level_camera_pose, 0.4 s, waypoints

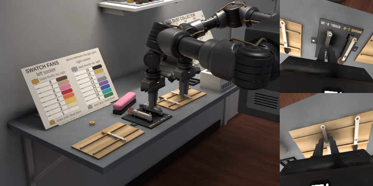R 206 711 1773, 0 100 0, -67 0 -74, 21. L 55 693 1588, 0 100 0, -63 0 -77, 9. Base. Camera 743, 0 37 93, 100 0 0
R552678693500600500433500426021 L514673647500600500437500423009 B500500500

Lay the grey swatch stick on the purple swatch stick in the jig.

R552679693 L514675647500600500437500423000
